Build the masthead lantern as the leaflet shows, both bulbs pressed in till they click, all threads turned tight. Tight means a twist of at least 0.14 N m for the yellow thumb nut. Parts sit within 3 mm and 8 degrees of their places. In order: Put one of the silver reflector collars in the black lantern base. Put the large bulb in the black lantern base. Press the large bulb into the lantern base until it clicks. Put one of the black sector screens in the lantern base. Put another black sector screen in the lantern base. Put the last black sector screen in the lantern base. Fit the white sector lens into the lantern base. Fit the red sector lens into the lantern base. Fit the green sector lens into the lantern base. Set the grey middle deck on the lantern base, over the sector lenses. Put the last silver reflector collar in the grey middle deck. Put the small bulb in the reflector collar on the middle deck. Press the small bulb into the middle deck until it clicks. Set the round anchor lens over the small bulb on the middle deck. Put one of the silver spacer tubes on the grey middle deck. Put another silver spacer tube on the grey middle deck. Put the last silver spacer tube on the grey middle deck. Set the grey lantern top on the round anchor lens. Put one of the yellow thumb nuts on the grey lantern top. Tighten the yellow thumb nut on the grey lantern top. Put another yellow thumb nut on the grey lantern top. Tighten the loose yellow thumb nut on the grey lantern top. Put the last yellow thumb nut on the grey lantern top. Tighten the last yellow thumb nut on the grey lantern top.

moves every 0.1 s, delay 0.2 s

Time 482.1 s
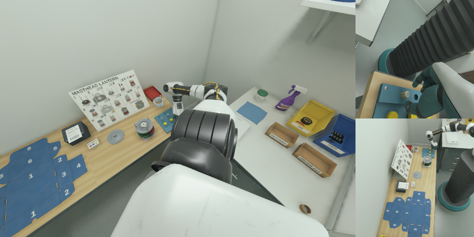C554 R497675372483598495528500404018t515524625i515570625m506543574r490540566l479539560e535589340 E431554

Rt500501500
hold
Ri500499500
hold
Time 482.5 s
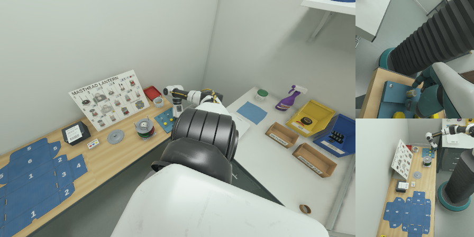C554 R497680372483598495528500404014t515526625i515568625m506543574r490540566l479539560e531596337 E431554

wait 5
Rt500505500i500495500
hold
Rt500505500i500495500
Rt499505500i500495500
Rt499505500i500495500
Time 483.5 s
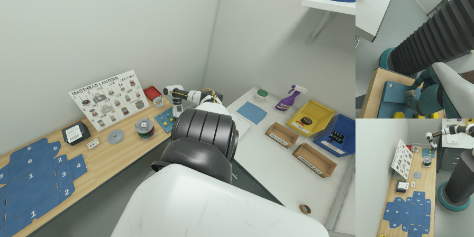C554 R497680372483598495528500404008t516531625i516563626m506543574r490540566l479539560e531596337 E431554

Rt500505500i501494500
Rt500503499i500497499
Rt501507497i501493497m500500498r500500498l500500498
Rt501511496i501490496m500500497r500500497l501500497
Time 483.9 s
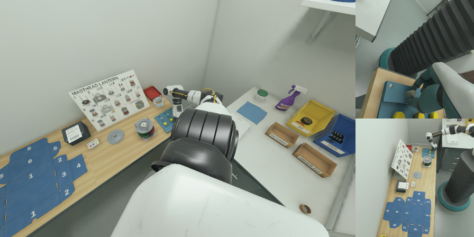C554 R497680372483598495528500404003t515534625i516560626m506543574r490540566l479539560e531596337 E431554

Rt501510497m500500497r500500497
R499493499t501510497m500500497r500500497l501501497
R499484499m500500497r500500497
R497471498m500500497r500500497l500500498
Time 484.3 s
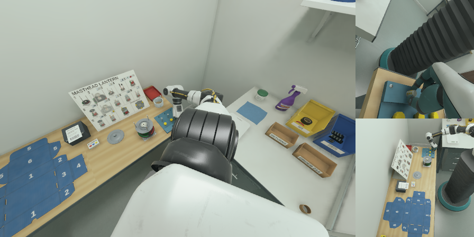C554 R497680372483598495528500404002t515535624i516559625m506544571r490540563l479539557e531596337 E431554

R493458496500502500500m500500497r500500497l500500498
R483451493500504500500
R470451488500506500500m500500497r500501497l500501498
R458456483500508500500
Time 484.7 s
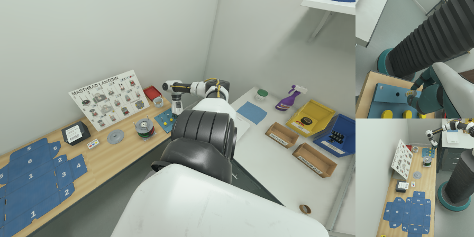C554 R495668372483598496526500403002t515535624i516559625m506544568r490540559l479540554e536585341 E431554

R450464480499510500500m500500497l500501498
R445473479499511500500
R443480479500512501500m500501498r500501499l500501499
R442485478500512501500
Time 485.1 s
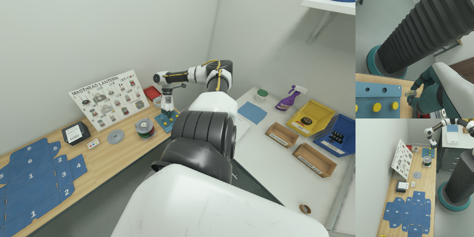C554 R478652366483599498515500401002t515535624i516559625m506544564r490541557l478541552e536568348 E431554

R441486478500512501500
R443491478500511500500r499502499
R448497480500510500500
R460507485500508500500
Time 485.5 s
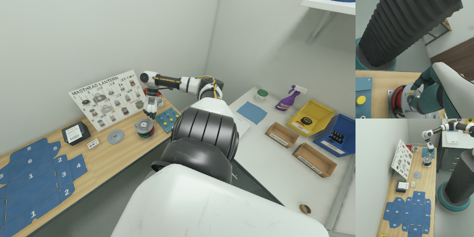C554 R455646357483598500499500400002t515535624i516559625m507545563r490542556l478542551e530584344 E431554

R475515491500506500500
R489515495
hold
R500501499
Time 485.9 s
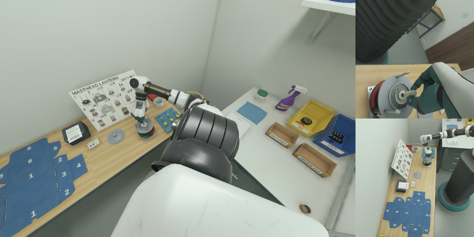C554 R442650353483599501489500401002t515535624i516559625m507545563r490543556l478542551e517601337 E431554

R501499499
hold
hold
hold
hold
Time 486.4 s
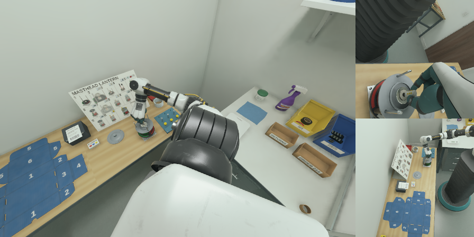C554 R441652352483599502489500401002t515535624i516559625m507545563r490543556l478542551e516603336 E431554

R501498499499500501500
R501500499
R501502499
R500504499
R500505499
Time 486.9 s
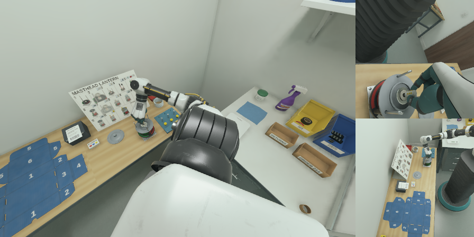C554 R442652352482598501489499401002t515535624i516559625m507545563r490543556l478542551e517603336 E431554

R500505499
hold
R500500499
hold
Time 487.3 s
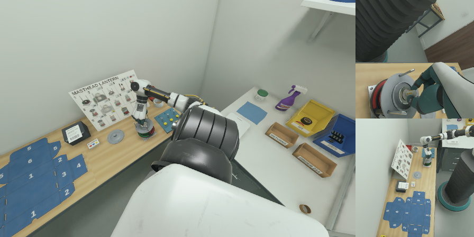C554 R442654352482598501489499401002t515535624i516559625m507545563r490543556l478542551e516604335 E431554

hold
Rt501506498i501494498
Rt500501500i500499500
Rt500498500i500502500
Rt500496500i500504500
hold
Rm500500501r500499501l500500501
Rm500498504r500498504l501498503
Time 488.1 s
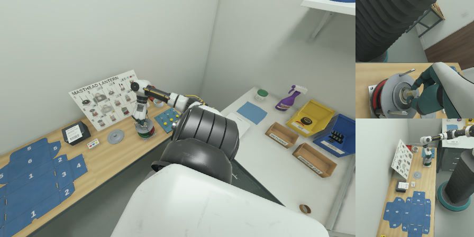C554 R442655353482598501489499401006t515532624i516561625m507545563r490543556l478542551e516604335 E431554

Rt500499500i499501500m500499503r500499503l501497504
Rm500499507r500499506l500499504
Rm500500505l500500503
R499494499l500500503
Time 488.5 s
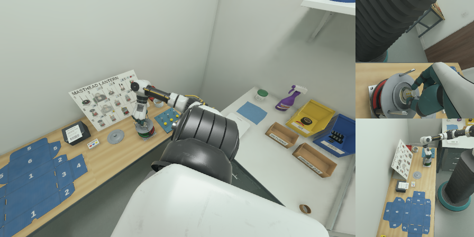C554 R442655353482598501489499401009t515530624i515564626m507544566r490542559l478540554e516604335 E431554

R499486499m500500502r500500502
R499481498m500500502r500500502l501500502
R500486498m500500502r500500502
Rm500500502
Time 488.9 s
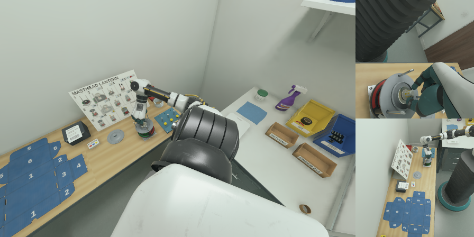C554 R441653353482598501489499401009t515530624i515565626m507543571r490541563l478540558e516603336 E431554

Rr500499501l500499501
hold
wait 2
Rt501504500i501494500
R500499499
